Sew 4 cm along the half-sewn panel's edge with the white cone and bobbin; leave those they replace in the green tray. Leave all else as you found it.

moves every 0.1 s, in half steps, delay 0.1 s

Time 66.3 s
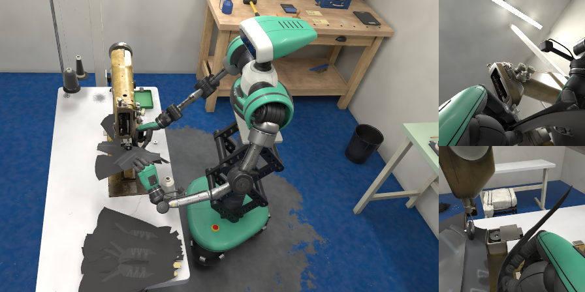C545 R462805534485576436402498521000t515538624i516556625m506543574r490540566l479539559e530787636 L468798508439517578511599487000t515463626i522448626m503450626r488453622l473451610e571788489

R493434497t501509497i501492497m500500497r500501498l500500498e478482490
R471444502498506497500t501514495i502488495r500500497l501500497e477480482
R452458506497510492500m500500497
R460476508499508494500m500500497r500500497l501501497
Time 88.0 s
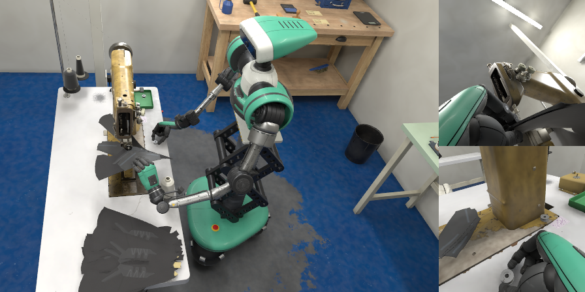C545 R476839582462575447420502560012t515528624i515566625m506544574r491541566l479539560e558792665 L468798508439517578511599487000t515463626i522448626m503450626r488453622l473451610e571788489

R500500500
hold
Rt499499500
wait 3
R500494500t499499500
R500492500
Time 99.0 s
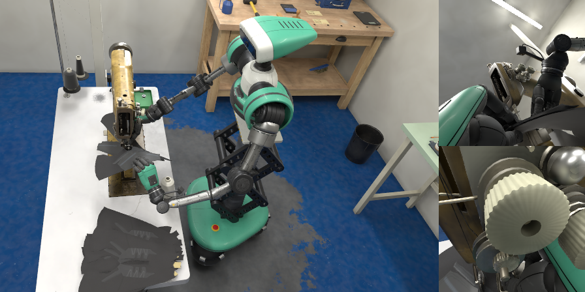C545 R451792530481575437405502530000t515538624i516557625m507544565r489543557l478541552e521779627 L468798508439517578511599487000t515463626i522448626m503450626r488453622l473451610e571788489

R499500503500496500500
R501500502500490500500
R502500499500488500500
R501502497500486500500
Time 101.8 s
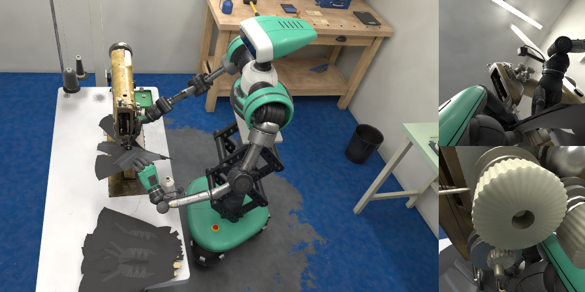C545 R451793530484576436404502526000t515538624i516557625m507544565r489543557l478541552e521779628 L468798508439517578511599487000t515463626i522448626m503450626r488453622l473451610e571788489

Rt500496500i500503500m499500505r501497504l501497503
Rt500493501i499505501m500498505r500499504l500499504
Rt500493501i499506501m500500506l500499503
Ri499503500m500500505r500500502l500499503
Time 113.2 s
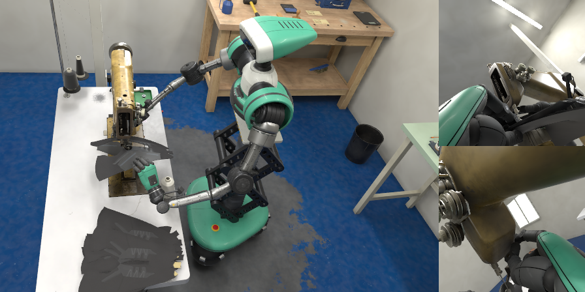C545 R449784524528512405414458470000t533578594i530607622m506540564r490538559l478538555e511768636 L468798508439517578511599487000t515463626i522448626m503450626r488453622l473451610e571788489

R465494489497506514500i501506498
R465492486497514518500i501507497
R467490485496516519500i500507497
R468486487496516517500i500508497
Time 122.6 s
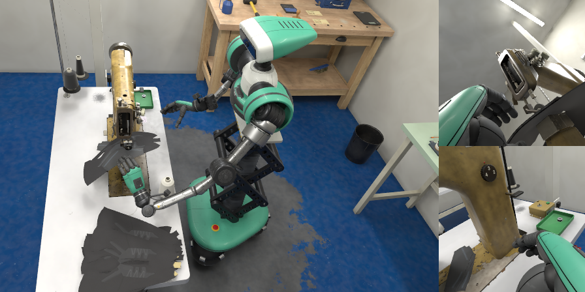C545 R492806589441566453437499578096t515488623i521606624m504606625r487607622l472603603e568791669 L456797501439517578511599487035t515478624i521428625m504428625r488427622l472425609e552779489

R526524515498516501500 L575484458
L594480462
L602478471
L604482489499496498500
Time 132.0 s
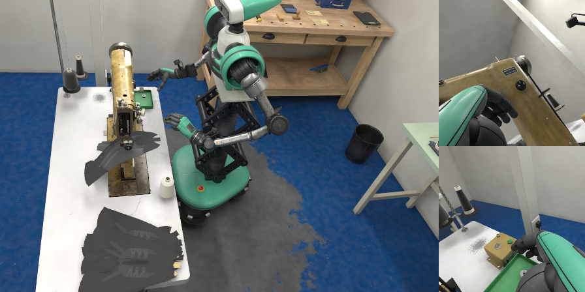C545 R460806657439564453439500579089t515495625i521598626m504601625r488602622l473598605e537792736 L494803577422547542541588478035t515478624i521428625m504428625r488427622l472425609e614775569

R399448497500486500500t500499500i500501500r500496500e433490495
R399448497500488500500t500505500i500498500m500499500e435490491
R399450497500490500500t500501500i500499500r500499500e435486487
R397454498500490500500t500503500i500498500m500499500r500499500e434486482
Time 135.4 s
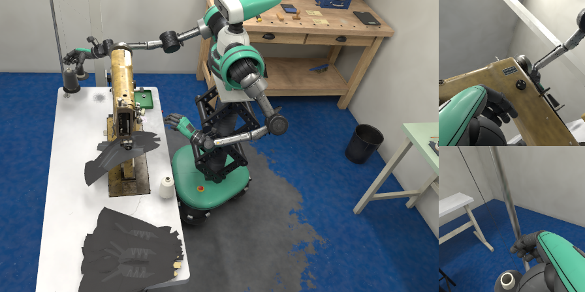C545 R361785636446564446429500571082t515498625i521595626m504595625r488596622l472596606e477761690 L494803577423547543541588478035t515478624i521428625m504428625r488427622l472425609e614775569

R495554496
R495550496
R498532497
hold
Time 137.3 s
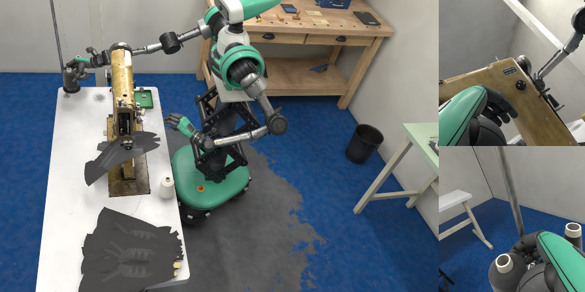C545 R360797635446564446430500571070t515503625i521588626m504588625r488589622l473589609e478760685 L494803577423547543541588478035t515478624i521428625m504428625r488427622l472425609e614775569

Ri500496500m500495500r500495500l500497500
Rt500503500i500496500m500495500r500495500l500497499
Ri500496500m500495500r500495500l500497500
Rt500503500i500495500m499500500r500495500l500497500
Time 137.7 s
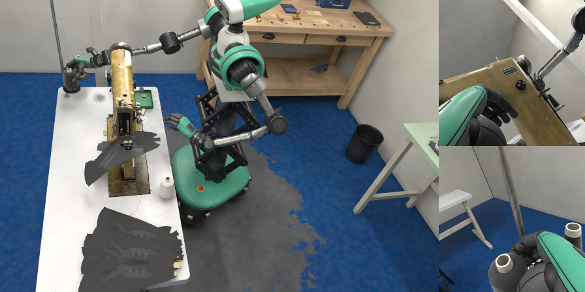C545 R360797635446564446430500571062t515506625i521583626m504582625r488584622l473584610e478760685 L494803577423547543541588478035t515478624i521428625m504428625r488427622l472425609e614775569

Rt500503500i500495500m500501500r500495500l499495500
Rt500503500i500495500m500502500r500495500l500496500
Rt500499500i500495500r500495500l500496500
Rt500501500i500498500m500499500r500499500
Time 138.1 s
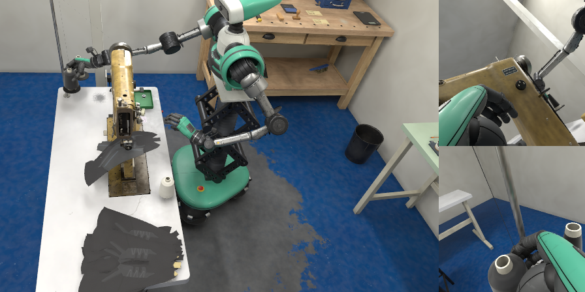C545 R360797635446564446430500571057t515508625i521578626m504582625r488578622l473578609e478760685 L494803577423547543541588478035t515478624i521428625m504428625r488427622l472425609e614775569

Rt500509499i500496499m500497499r500499499
Rt501518499i500494499m500495499r500498499
Rt501519498i500492498
Rt500519498i500489499m500494500r500498500l500498500
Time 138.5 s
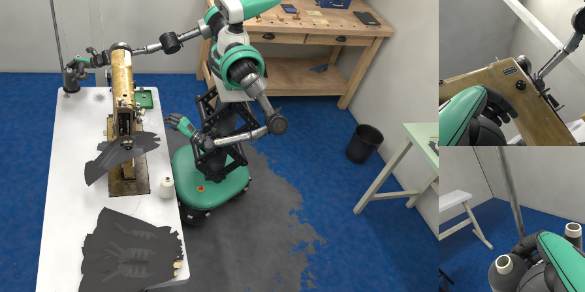C545 R360797635446564446430500571053t516510625i521577625m504580625r488577621l473577609e478760685 L494803577423547543541588478035t515478624i521428625m504428625r488427622l472425609e614775569

Rl500497500
Rm500494499
Rr500497500
hold
R500484500
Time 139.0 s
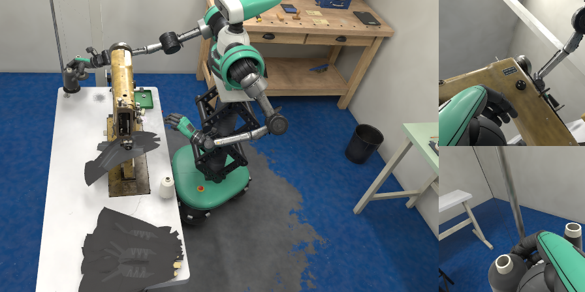C545 R360797635446564446430500571052t516510625i521576626m504579625r487577622l473574609e478760685 L494803577423547543541588478035t515478624i521428625m504428625r488427622l472425609e614775569

R500456500
R500430500500500500500e490492518
R500420500e488486519
R500422500
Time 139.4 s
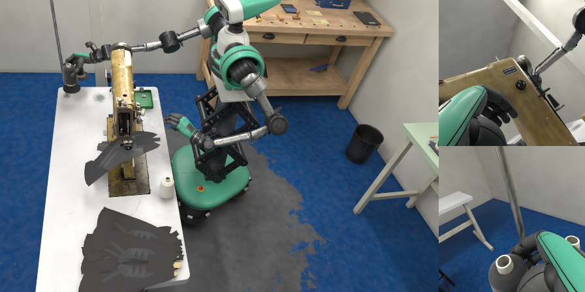C545 R360787635446564446430500571052t515510625i521576626m504579625r487577622l473574609e477759687 L494803577423547543541588478035t515478624i521428625m504428625r488427622l472425609e614775569

R503426501
R517436508
R542454518
R570476532
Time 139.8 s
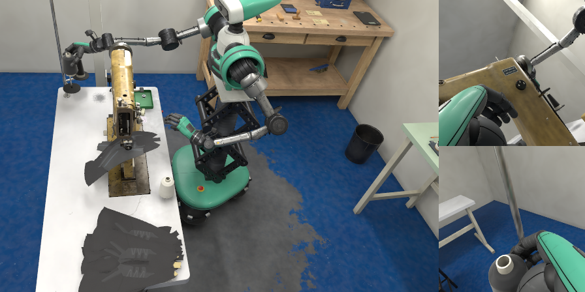C545 R362774636446564446430500571052t515510625i521576626m504579625r487577622l473574609e476758690 L494803577423547543541588478035t515478624i521428625m504428625r488427622l472425609e614775569

R590490538
R601504541e541568576
R604514538e545560576
R602526535500500500500e550554568
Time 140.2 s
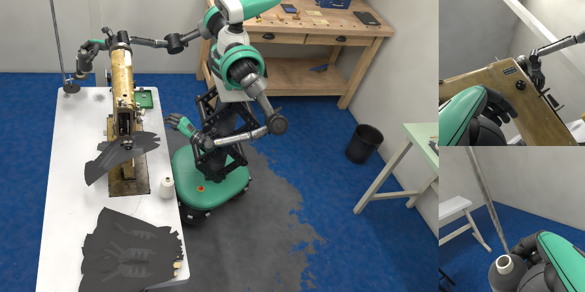C545 R380772643445564446430500571052t515510625i521576626m504579625r487577622l473574609e482771704 L494803577423547543541588478035t515478624i521428625m504428625r488427622l472425609e614775569

R600538532499502498500e556552559
R598544528e561546556
R600546527500502500500e563540555
R599546530e566534556
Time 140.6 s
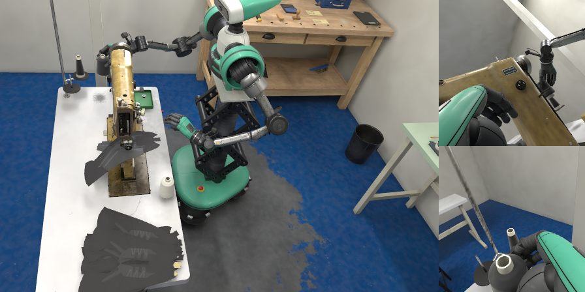C545 R401779649445564446431500572052t515510625i521576626m504579625r487577622l473574609e494781716 L494803577423547543541588478035t515478624i521428625m504428625r488427622l472425609e614775569

R601548529e567530555
R600548527499502498500e569524554
R599550525e568518552
R594556519500504500500e567514543
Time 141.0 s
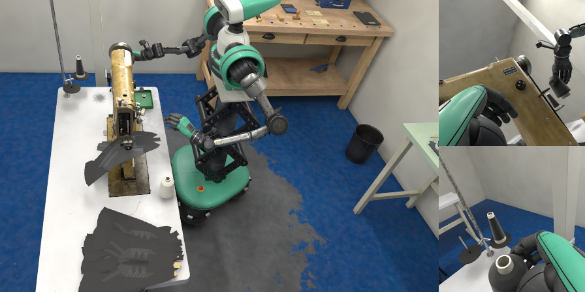C545 R421789655444564447432500573052t515510625i521576626m504579625r487577622l473574609e508788727 L494803577423547543541588478035t515478624i521428625m504428625r488427622l472425609e614775569

R587566507500506500500
R582574496500508500500
R580580488500508500500
R572578488500508500500e550514497
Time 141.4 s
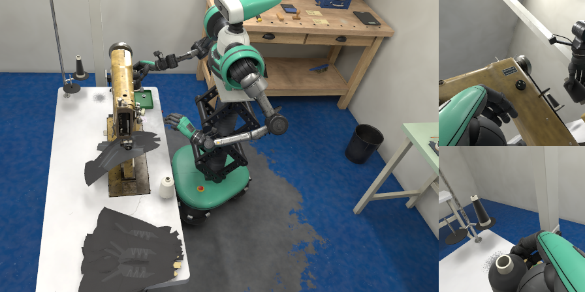C545 R438802656442564450435500576052t515510625i521576626m504579625r487577622l473574609e521791733 L494803577423547543541588478035t515478624i521428625m504428625r488427622l472425609e614775569

R561574488499508498500e540510496
R542564492
R523550495
R509540499
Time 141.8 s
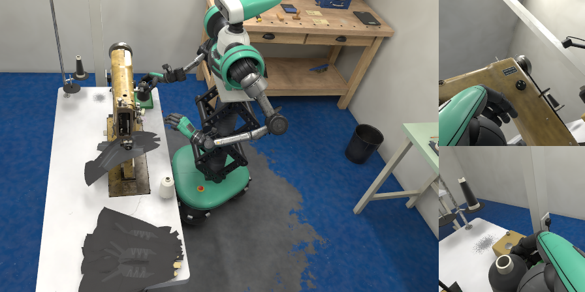C545 R449816653440564452438501579052t515510625i521576626m504579625r487577622l473574609e530793732 L494803577423547543541588478035t515478624i521428625m504428625r488427622l472425609e614775569

R501534502
R500528500
hold
hold
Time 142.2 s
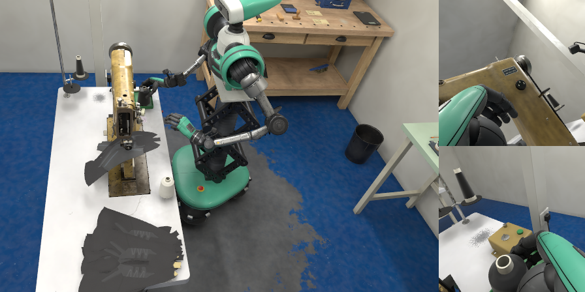C545 R450823653440564452438501579052t515510625i521576626m504579625r487577622l473574609e532794732 L494803577423547542541588478035t515478624i521428625m504428625r488427622l472425609e614775569

hold
Rt500509499i499495499m500497499r500498500
Rt500499500i500499500m500499500r500499500
R500500500i500501500m500501500r500501500l500501500
Rt500499500i500502500m500502500r500502500l500502500
Rt500499500i500503500m500503500r500503500l500503500
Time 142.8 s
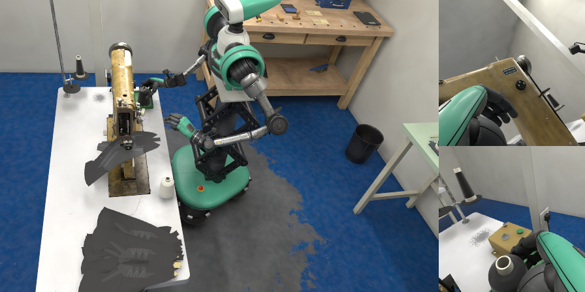C545 R450823653440564452438501579055t515508624i521577626m504580625r487577622l473574609e532794732 L494803577423547543541588478035t515478624i521428625m504428625r488427622l472425609e614775569

Rt500498500i500503500m500503500r500504500l500504500
Rt500493500i500512500m500508500r500511500l500513500
Rt500489500i500516500m500513500r500516500l500519497
Rt500492500
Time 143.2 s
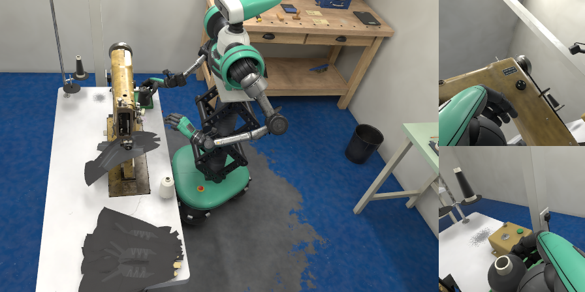C545 R450823653440564452438501579063t515505624i521582626m504584625r487583622l472581610e532794732 L494803577423547543541588478035t515478624i521428625m504428625r488427622l472425609e614775569

Rt500497500
hold
hold
Rl499503499
hold
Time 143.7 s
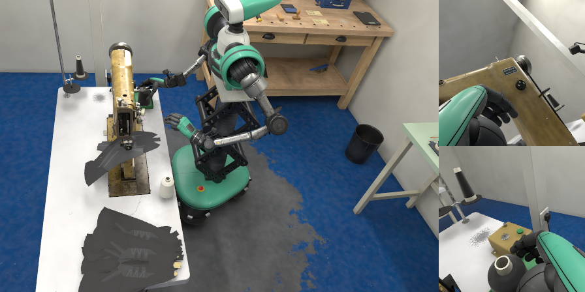C545 R450823653440564452438501579082t515498625i521595626m504595625r487596622l473594607e532794732 L494803577423547543541588478035t515478624i521428625m504428625r488427622l472425609e614775569

hold
hold
R510496508
R525488522
R546478535e521484541
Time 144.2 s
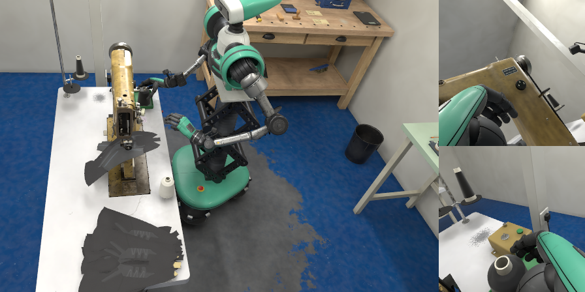C545 R450823653440564452438501579082t515498625i521595626m504595625r487596622l472597606e532794732 L494803577423547543541588478035t515478624i521428625m504428625r488427622l472425609e614775569

R563468541500502500500e527476551
R571460524500504500500e531486530
R574450489500510500500e534508486
R558458473500510500500
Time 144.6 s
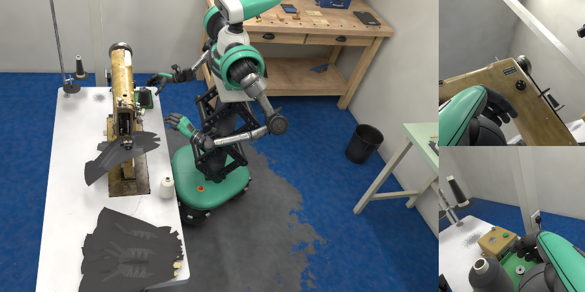C545 R462817660439564453439501579082t515498625i521595626m504595625r487596622l472597606e538790740 L494803577423547543541588478035t515478624i521428625m504428625r488427622l472425609e614775569

R529476479
hold
hold
hold
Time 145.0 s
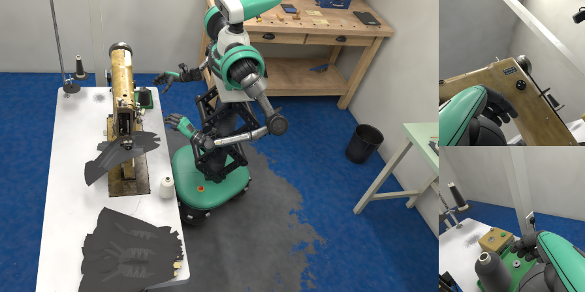C545 R469811656437564456443500582082t515498625i521595626m504595625r487596622l472597606e541792736 L494803577423547543541588478035t515478624i521428625m504428625r488427622l472425609e614775569

B500501500
B499504500
B498508500
B497513500
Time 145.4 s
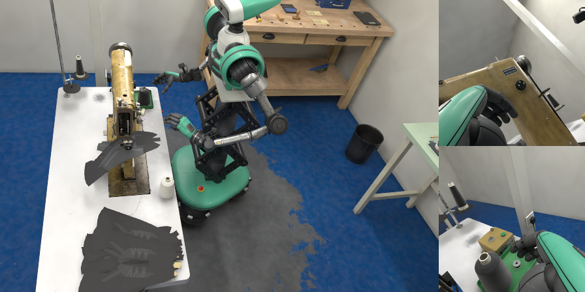C545 R469811656437564456443501582082t515498625i521595626m504595625r487596622l472597606e542792735 L494803577423547542541588478035t515478624i521428625m504428625r488427622l472425609e614775569

B496518500
B495522500
B494526500
B493530500
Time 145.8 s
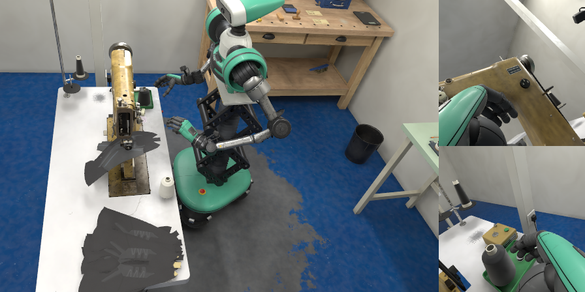C545 R472811650437564456443501582082t515498625i521595626m504595625r487596622l472597606e545792729 L497803571423547542541588478035t515478624i521428625m504428625r488427622l472425609e617775562

B492534500
B492538500
B491541500
B490544500
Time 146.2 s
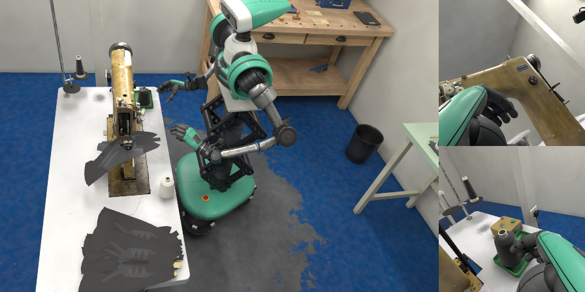C545 R478811637437564456443501582082t515498625i521595626m504595625r487596622l472597606e551792717 L503803558423547542541588478035t515478624i521428625m504428625r488427622l472425609e623775550

B489547500
R502498499 B489549500
B488551500
B488552500
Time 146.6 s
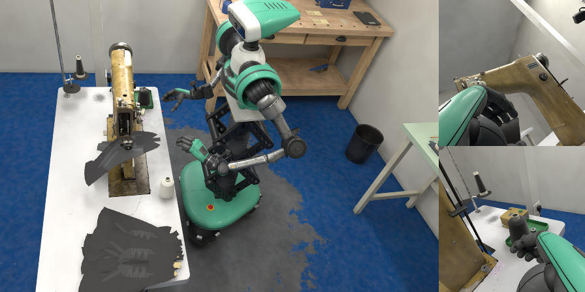C545 R487811620437564456443501582082t515498625i521595626m504595625r487596622l472597606e559792699 L511803541423547542541588478035t515478624i521428625m504428625r488427622l472425609e632775533

B488554499
B488554499
B488555500
B488554500
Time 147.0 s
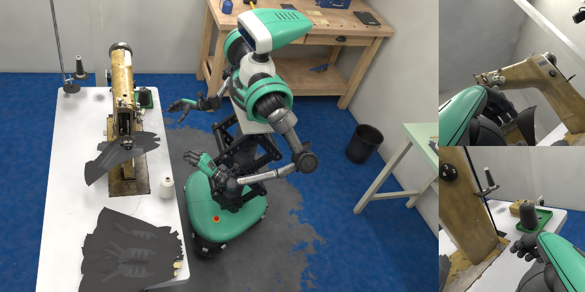C545 R496811600437564456443501582082t515498625i521595626m504595625r487596622l472597606e569792679 L521803521423547543541588478035t515478624i521428625m504428625r488427622l472425609e641775512

B488554500
B488553500
B488552500
B488550500
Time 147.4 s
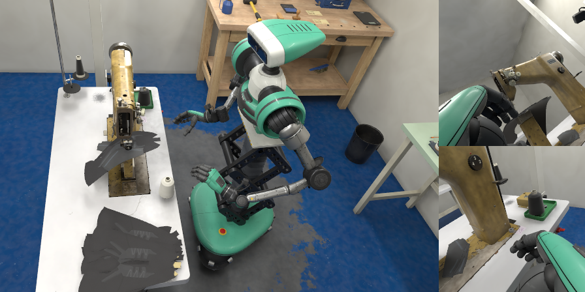C545 R506811579437564456443501582082t515498625i521595626m504595625r487596622l472597606e578792659 L530803500423547543541588478035t515478624i521428625m504428625r488427622l472425609e651775492

B489548500
B490546500
B490543500
B491540500
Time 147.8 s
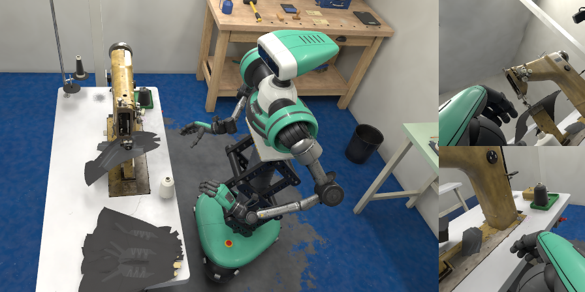C545 R515811561437564456443501582082t515498625i521595626m504595625r487596622l472597606e587792640 L539803482423547543541588478035t515478624i521428625m504428625r488427622l472425609e659775474

B492536500
B493533500
B493529500
B494525500
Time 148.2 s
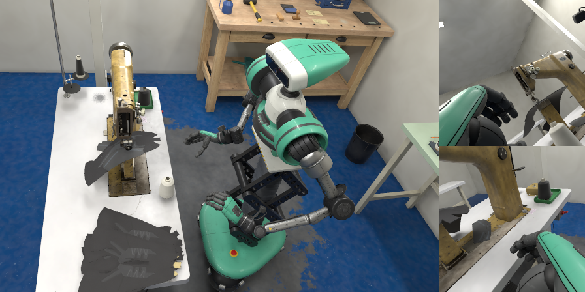C545 R521811547437564456443500582082t515498625i521595626m504595625r487596622l472597606e594792626 L546803468423547543541588478035t515478624i521428625m504428625r488427622l472425609e666775460

B495520500
B497515500
B498511500
B498507500
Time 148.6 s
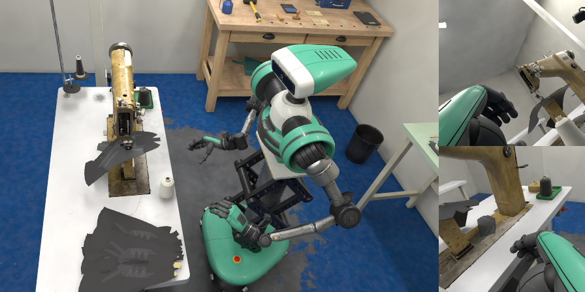C545 R525811539437564456443500582082t515498625i521595626m504595625r487596622l472597606e598792618 L550803460423547543541588478035t515478624i521428625m504428625r488427622l472425609e670775452

hold
hold
hold
hold
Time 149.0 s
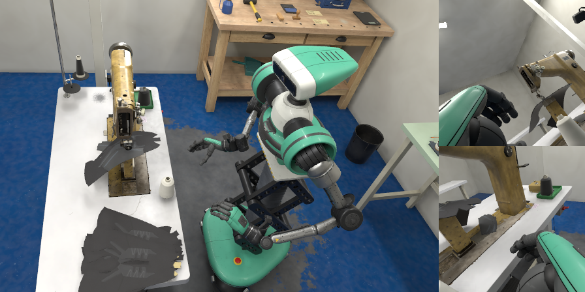C545 R526811537437564456443501582082t515498625i521595626m504595625r487596622l472597606e598792617 L551803458423547543541588478035t515478624i521428625m504428625r488427622l472425609e671775450

hold
hold
hold
hold
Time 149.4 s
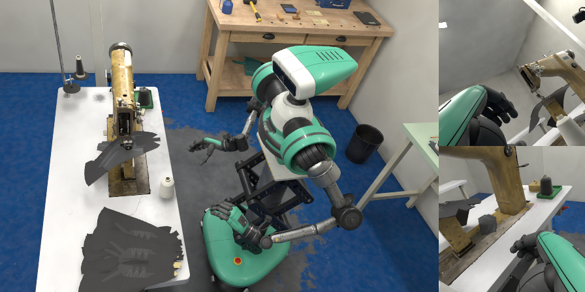C545 R526811537437564456443501582082t515498625i521595626m504595625r487596622l472597606e598792617 L551803458423547543541588478035t515478624i521428625m504428625r488427622l472425609e671775450

R482494471500498500500
R465490440500496500500
R456486422500494500500
R456488422500492500500
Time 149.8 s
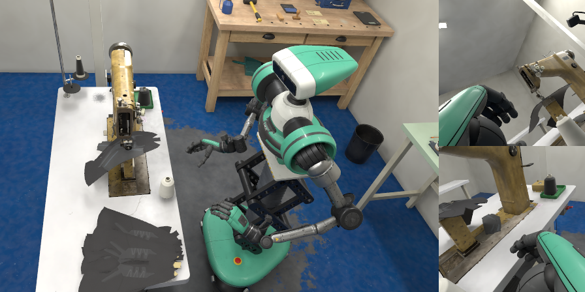C545 R523810532438564455442501581082t515498625i521595626m504595625r487596622l472597606e596795611 L551803459423547543541588477035t515478624i521428625m504428625r488427622l472425609e671775450

R457488423500492500500e457514428
R456486426500494500500e455508429
R455486424500494500500e457504428
R458488429500494500500
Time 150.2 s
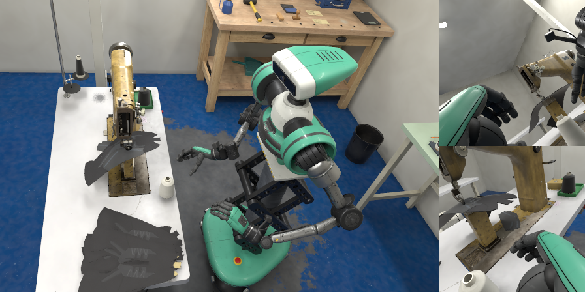C545 R513808516440564452438500579082t515498625i521595626m504595625r487596622l472597606e588798596 L551803459423547543541588478035t515478624i521428625m504428625r488427622l472425609e671775450

R476492454
R491496482
hold
hold
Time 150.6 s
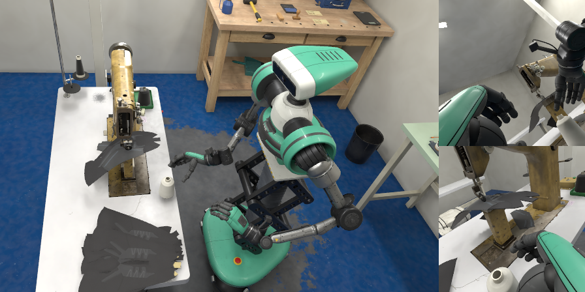C545 R507806506441564451436500577082t515498625i521595626m504595625r487596622l472597606e583798586 L551803458423547543541588478035t515478624i521428625m504428625r488427622l472425609e671775450

hold
hold
R471510488
R447520476
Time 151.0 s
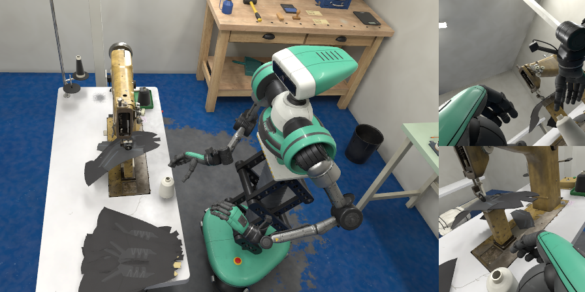C545 R507806506441564451436500577082t515498625i521595626m504595625r487596622l472597606e583798586 L551803459423547543541588478035t515478624i521428625m504428625r488427622l472425609e671775450

R451532479
R475542487
R490548495e494498501
R495548496
